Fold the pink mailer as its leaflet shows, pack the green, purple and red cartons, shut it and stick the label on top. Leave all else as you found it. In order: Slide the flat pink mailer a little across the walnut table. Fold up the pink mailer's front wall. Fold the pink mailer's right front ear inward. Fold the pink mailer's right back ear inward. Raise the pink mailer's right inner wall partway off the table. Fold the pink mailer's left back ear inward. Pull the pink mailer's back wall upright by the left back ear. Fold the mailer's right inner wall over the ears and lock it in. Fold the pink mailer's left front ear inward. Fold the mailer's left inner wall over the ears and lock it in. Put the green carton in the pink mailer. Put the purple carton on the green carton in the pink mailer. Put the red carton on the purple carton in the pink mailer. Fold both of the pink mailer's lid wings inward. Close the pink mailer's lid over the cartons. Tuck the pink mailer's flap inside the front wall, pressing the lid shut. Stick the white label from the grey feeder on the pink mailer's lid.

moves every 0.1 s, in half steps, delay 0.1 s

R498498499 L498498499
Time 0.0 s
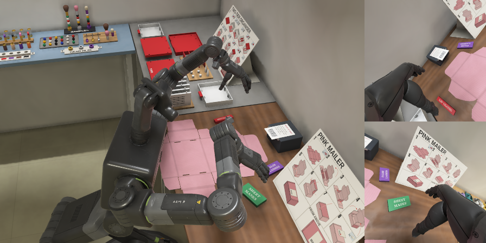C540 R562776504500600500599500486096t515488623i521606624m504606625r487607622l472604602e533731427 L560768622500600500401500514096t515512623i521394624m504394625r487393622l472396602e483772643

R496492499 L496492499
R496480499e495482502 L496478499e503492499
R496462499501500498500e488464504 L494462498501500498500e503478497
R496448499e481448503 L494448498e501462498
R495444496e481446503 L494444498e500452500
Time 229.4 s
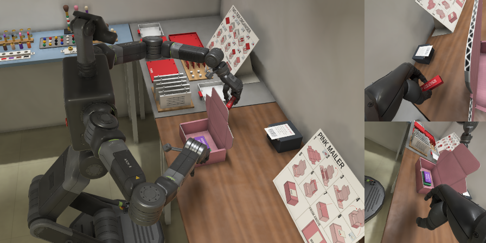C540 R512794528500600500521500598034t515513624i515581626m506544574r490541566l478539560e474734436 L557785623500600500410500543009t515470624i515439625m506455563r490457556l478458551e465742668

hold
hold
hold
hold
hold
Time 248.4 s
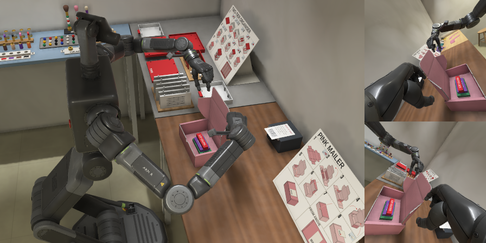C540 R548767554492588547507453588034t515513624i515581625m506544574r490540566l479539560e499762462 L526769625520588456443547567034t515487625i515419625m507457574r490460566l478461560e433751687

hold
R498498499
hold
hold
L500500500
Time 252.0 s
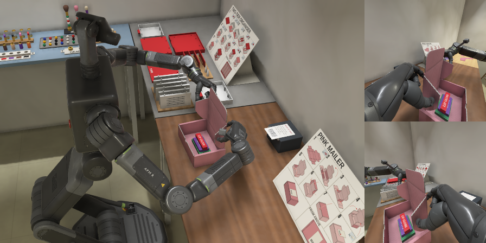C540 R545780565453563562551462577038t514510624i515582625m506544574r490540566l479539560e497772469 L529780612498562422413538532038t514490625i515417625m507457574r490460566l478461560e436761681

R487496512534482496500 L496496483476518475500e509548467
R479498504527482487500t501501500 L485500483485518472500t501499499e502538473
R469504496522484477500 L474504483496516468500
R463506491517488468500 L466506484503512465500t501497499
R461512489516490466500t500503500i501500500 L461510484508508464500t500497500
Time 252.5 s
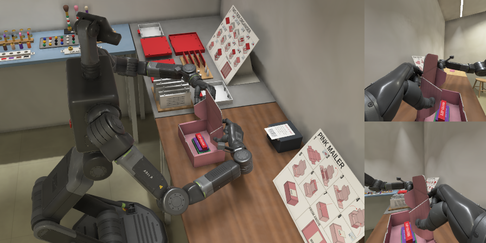C540 R540780566450552569535439571039t516509624i514583625m506544574r490540566l479539560e494780476 L526780608500552414430562537040t516491624i515417625m507457574r490460566l478461560e436773674

R461516489514492465500 L462514487509508463500t499496500
R464520488514492465500t499503500 L464520488510508463500t499496501
R468522489512488464500 L468522489510512463500
R470524490512484466500 L470524490512514466500t498498501i500501501
R473526491509482467500 L474528490513518468500e499508493
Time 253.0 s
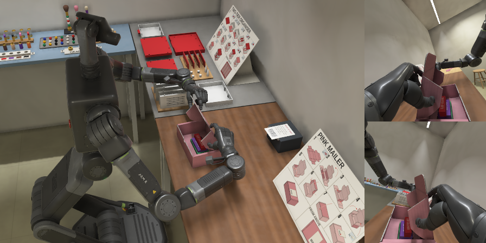C540 R531785563461557572506423564038t516511624i515585625m506544574r490540566l479539560e487786475 L518785605511557418457577547038t516489625i515416625m507457574r490460566l478461560e430779671

R473530493505480467500t498502500i500497501 L475530488515520469500
R474532496501482466500t499504500i500496500 L477530488518518471500t499498500i500504500
R476530495500484468500t500507500i501492500m500500497r500500497l500500498e501498496 L478530489519516473500t500494499i501508499m500500498r500500498l501500498
R484518496500490478500l501500497 L488518493514510482500m500500497r500500497
Rt501507500i501493500m500500497r500500497 Lt501493499m500500497l501500497
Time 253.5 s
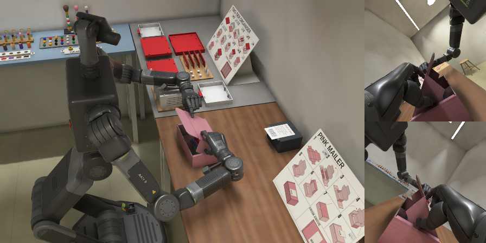C540 R525793561468565569474424560035t515513625i515582625m506544573r490540565l478539559e486787475 L512793603515565425485576563035t515487625i515418625m507457573r490460565l479461559e429781670

Ri500495500m500500497r500500497l501501497 Lt500492500i500507500m500500497r500500497
Rt500503500i500496500m500500497r500500497 L499498497t500493500i500505500m500500497r500500497l500500498
Ri500498500m500500497r500501498 Lt500495500i500504500m500500497l500500498
Rt500501500i500499500m500500499r500501500 Lt500498500i501502500r500499499l500499498
Rm500500501l500500501 Li501501500l500499500
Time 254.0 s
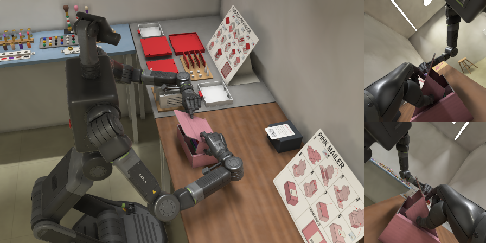C540 R525793561469566569473424560033t516514625i515580626m506544568r490541561l479540555e486787475 L512793603516565426487576564030t516484625i515421625m507456568r490460561l479461555e430781670

R493500495493502497500t500500499m500500502r500500502l500499502 L490500498507498503500t500499500i501500500m500500502r500499501l500500501
R482500486479504494500i500499500m500500503 L476500501521496506500r500500502l500500502
R477500482470506490500r500500502l500499502 L469502503530494510500t500500499m500500503
R479502483466508488500t499497500i500501500m500500504r500500502l500500502 L474502500534492512500t499500500i500501500m500500502r500500502l500500502
R486504488466508488500t499496501i500502500l500500502 L481502499536492512500t499506500i499497500m500500504r500501503l501501503
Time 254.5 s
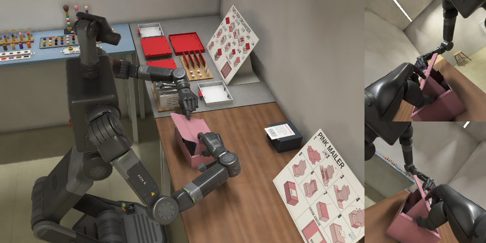C540 R522794558475577558471436572033t516514624i515582626m506544571r490541563l479539557e485784470 L508794604514577438481564574031t516484624i515420625m507457570r490460562l478460556e427777674

R490504494465508490500i501502500r500500502l500500502 L488504497536492512500t499505500r500500502
R492504499463508490500t500498500 L494500498532492511500i500497500r500500502l500500502e516456524
R491506501464508488500i501499500 L496492499529492509500l500500501
R490508504466508488500i500498500 L502480501520492508500t500501500
R491508505463508490500 L508470501511490509500
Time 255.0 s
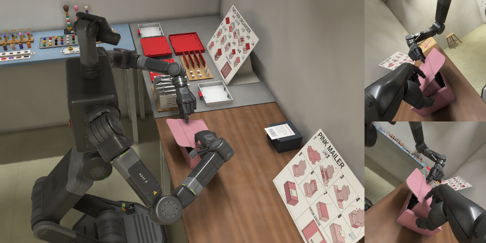C540 R520796556487594532472466590039t515510624i515585625m506544574r490541566l478539560e488778463 L505795604509593463469538587038t515489624i515416625m507457574r491460565l479461560e429766681

R493506506463508490500i500498500 L519468497504482510500t500502500
R493508508464508488500i500497500 L530476489503474514500
R493510508466508488500 L535484482502470516500t500502500i500498500
R494510509465508490500 L539486479504468517500
R497506507471506491500 L537486478504466517500t500502500i500498500
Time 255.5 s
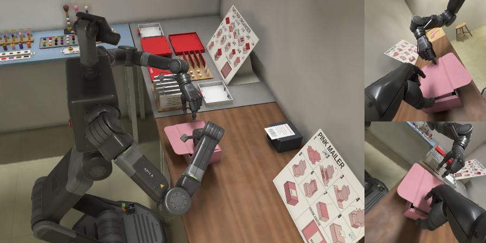C540 R519799557498600501478498597038t515510624i515583625m506544574r490541566l478539560e495773467 L512789602505595469448529581040t515491624i515415625m507457574r491460566l479461560e435762681

R499502504 L536486480503466519500
R500500500496502499500 L536488480503466519500t500503500i500498500
Ri499500500 L536488480504466517500t500502500
R499500497500500500500i499501500 L536488480504466517500t500502500i500498500
L535488482504466517500
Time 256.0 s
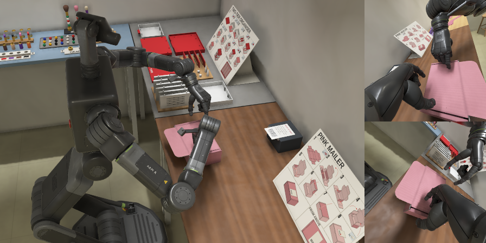C540 R519799558500600491480509598037t515510624i515582625m506544574r490541566l478539560e499771471 L521786597498596473423516562045t515494624i515413625m507457574r491460566l479461560e446761677

L532494485503468519500t500502500i500498500
L525502491503468519500
L518510499504466517500t500503500i500497500
Ri500501500 L511518504506466517500i500498500
L504526510506468517500t500503500i500498500
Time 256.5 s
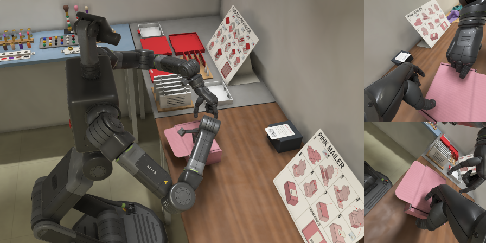C540 R519799558501600491480508598038t515510624i515582625m506544574r490541566l478539560e499771471 L528787595490596474407500536049t515496624i515410625m507457574r491460566l479461560e456760671

L500534515503468519500
L498538516503466519500t500502500i500498500
L498536516504466517500
L497526514504476512500
L497514507501488507500
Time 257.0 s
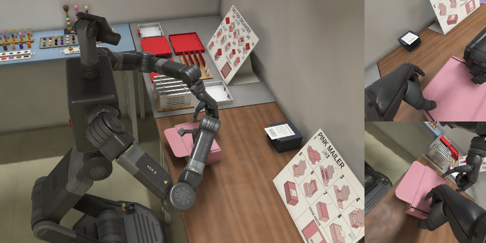C540 R519800558501600492480508598038t515510624i515582625m506544574r490541566l478539560e499771471 L529796599482595473402483507052t515499624i515407625m507457574r491460566l479461560e458763669

Ri500502500
hold
Ri499502500
L490502498
L479508494500496500500e491500507
L474514494
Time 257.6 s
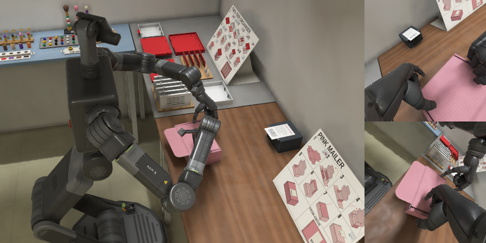C540 R519800558500600492480508598038t515510624i515583625m506544574r490541566l478539560e498771470 L527798599481594473402481504052t515499624i515407625m507457574r491460566l479461560e457763668

L479518494
R497494501 L485518494
R497484501i500501500 L491516496
R489478506499494497500t500501500i501499500 L494508500
R472478517496484494500
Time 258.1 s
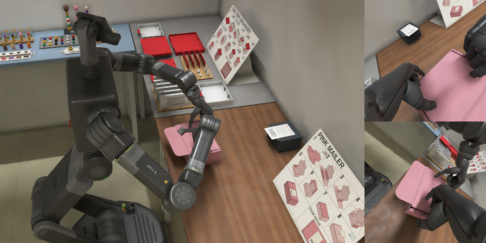C540 R519798558501600491480509598038t515510624i514584625m506544574r490541566l478539560e499771471 L524802598481594472402481502053t515499624i515407625m507457574r491460566l479461560e455765669

R456480528492476493500t500502500i501498500
R445488534490472492500t500507500i500493500m500500499r500500499l501500499
R440494536491468490500t500501500i500498500m500500501r500499501l501500500 L498500499501498498500t499501500
R439496538491466490500t500505500i500494500m500500499r500500499l500500499
R440496536491468490500t500499500i500501500m500500501r500500501l500500501
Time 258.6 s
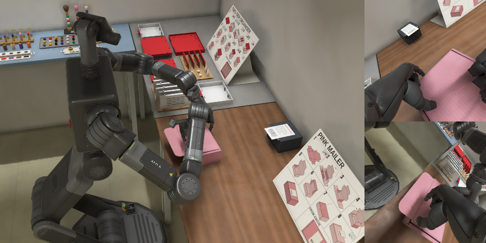C540 R507795565511598486458517589032t515514624i515579625m506544574r490540566l479539559e503770480 L523802598482594472402481501053t515500624i515407625m507457574r491460566l479461560e454765669

R438498535491468490500
R439498534491468490500t500499500i500501500
R441498534491468490500t500501500
R443506533491468490500t500502500i500498500
R449520531493468491500t500507499i500493499m500500498r500500498l500500498
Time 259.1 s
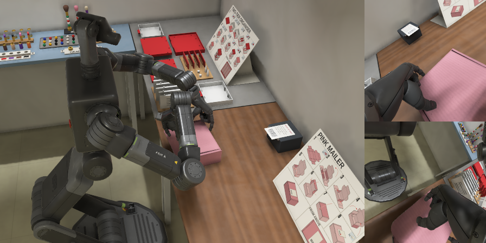C540 R492795575525595483436529571031t515515624i515578625m506544575r490541566l479539560e508769496 L523802598482594472402481501053t515500624i515407625m507457574r491460566l479461560e455765669

R463522522495474491500t500502500i500498500m500500499r499500500l500500499
R482512508i500501500
Rt500498501m500500501r500500501l500500501
R499498497
Rt500499500
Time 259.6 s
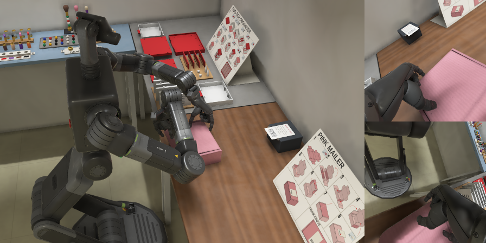C540 R486798579532593484428535560028t515517625i515577625m506544574r490540566l478539559e508770504 L523802598482594472402481501053t515500624i515407625m507457574r491460566l479461560e455765669

R501506498
R505520493
R507526492500500496500 L499500502497506501500
R506524496503504486500 L500502504495516502500
R503520499506506479500 L503500510490524504500
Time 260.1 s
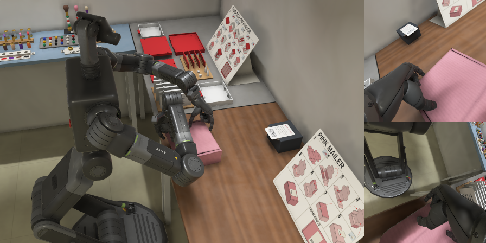C540 R488802578534593484429536561029t515516624i515577625m506544574r490540566l478539560e507771503 L523803599480594472402481504054t516500624i515407625m507457574r491460566l479461560e454765669

R502516501507508477500 L504498512488528504500t498500500
R502516501508510475500 L506498513487530506500t499500500
R504516501506510474500 L508498512487532506500t500499500
R504518501506510474500 L509498510487532506500
R506520502508508475500 L507498509487530506500
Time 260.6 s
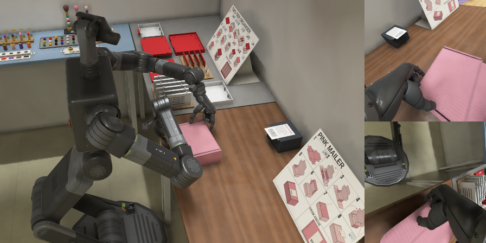C540 R489806579552584485444547568031t515515624i515577625m506544574r490540566l478539560e506773502 L524803602468589468408478532053t514500624i515407625m507457574r491460566l479461560e454764671

R504520500509508473500t500502500 L504500510486528503500t501500500
R506520500508508475500t500504500 L505500509486526498500
R506522500508510475500t501505500 L500504506486518492500
R506522500506510474500 L495508502483506483500
R504518500506508481500t502506500 L491508501486498481500
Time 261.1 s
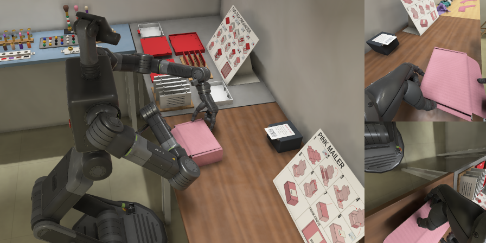C540 R491811579569571486462553576032t513514624i515577625m506543574r490540566l478539560e503776503 L525803604463586465416485553053t516499625i515406625m507457574r491460566l479461560e455765669

R501510498502504490500
R501504498t503506500 Lt498500500
R501502498500500500500 Li501501500
Rt503505500 Lt497500500
hold
R507500499500498500500 Lt496500500
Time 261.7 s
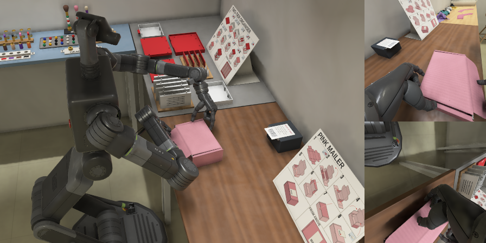C540 R491812580574566485467554577030t514516625i515577625m506543574r490540566l478539560e502778504 L525803605468586460415493553054t517500624i515406625m507457574r491460566l479461560e451767671

R519494501503496497500
R525488503505496493500t503505499
R524480505508498490500 Lt496500500
R521472506508500490500t498504499i499499500 Li501502501
R519468506509500493500 Lt495499500i502504501
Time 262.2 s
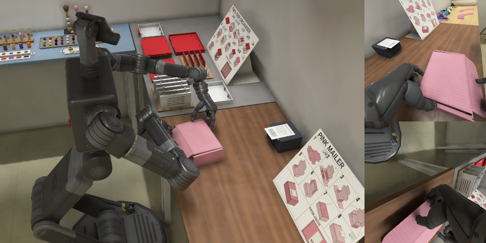C540 R494810580577563488468554578029t519517624i516578625m506544574r490540566l478539560e503776503 L525803605469586460415493552055t516500624i514405625m507457574r491460566l479461560e451767671

R517466505t496504500i499497500
R514464502507498499500t496508499i499493499m500500497r500500498l501500498 Li504506501
R514464502506494500500t497511499i499490499r500500497 Lt494499500i504507502
R514466502507494505500t497511499m500500497l501500497 Li505507502
R514466502506494507500t497509499i499494499m500500497r500500497l501500497 Li505508502
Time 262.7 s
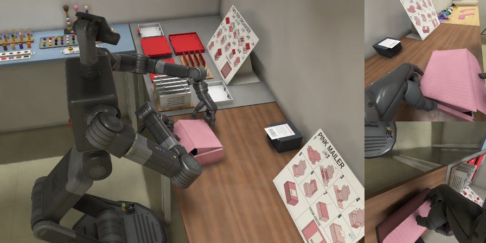C540 R496801581579561493468551580029t518516624i516576625m506544572r490540565l479539558e506773503 L525803605469586460414493551055t516500624i513404624m507457574r491460566l479461560e451767671

R516468502509492506500t498507500i499496500m500500497r500500497
R518470503509492506500t498505500i499498500m500500497r500500497l500500498 Lt493499500i504509502
R522474505509492506500t499504500i499500500m500500497r500501498l500501499 Li504509502
R522484505510486508500m500500499 L492510493503504499500i504509501
R519496501513478512500t499503500i499500500m500500501r500501501l500501501 L492510493504506500500t497496500i502506501
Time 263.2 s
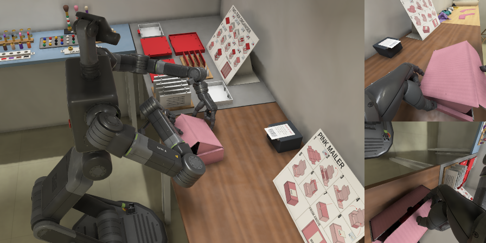C540 R498794582577564500462546580028t516516624i516575625m506544568r490540561l479539555e508769500 L526803605469586460414493551055t516500625i514405626m507457574r491460566l479461560e451767671

R518500499518482514500t499503500i499500500m500500503l500500502 L494506493511510504500t499492501i501508501m500500498r499500498l500500498
R517498500527496518500m500500503r500500502 L499502491520514510500m500500497r500500497
R517496505531508519500m500500503r500499502l500499502 L504498491528518516500i501508501m500500497l501500497
R516496504532516517500 L506494491532520517500m500500497r500500497
R516496504529518514500t500501500i499501500m500500504r499500502l500500502 L505490493532518517500t501497500m500500497r500500497l501500498
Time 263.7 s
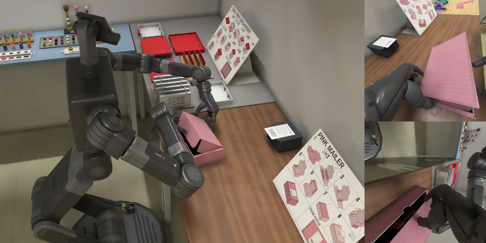C540 R501793583569571517452527584029t515516625i515576625m506544571r491541562l479540557e506769486 L526802605461589474419481556049t515496625i514406625m507456571r490460563l479461558e458763668

R514496503526516510500i500501500r499500502l500500502 L505490493532518517500t502496500i501507501m500500497l500500498
R510498502519512507500 L505490493534518518500t501496500m500500497r500500497l500500498
R504500500511506504500r500500502 L507488494534518516500t500497500i501506501m500500497r500499498l500500498
L504490495528506516500t500499500i501504501m500499498l500499498
R503498499 L500492496520488515500t500503499i501503500l500499499
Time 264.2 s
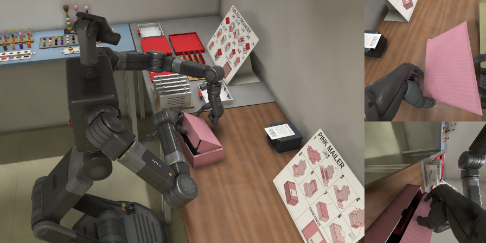C540 R503793584565573522461507592029t515517624i515577625m506544574r490541565l478539559e500774480 L528800605447585505433455559046t515493625i514408626m507456567r490460559l479461554e473755658

L496494494512472513500t500507499i501498499m500500506r500501504l500501503e515486489
R502498501 L494494493510466513500m500500506l500501503
L495494491508464512500i502498500m500500506
L496496490508464512500m500500504r500500502l500500502
Ri499500500 L497496492504472510500i502501501r500500502
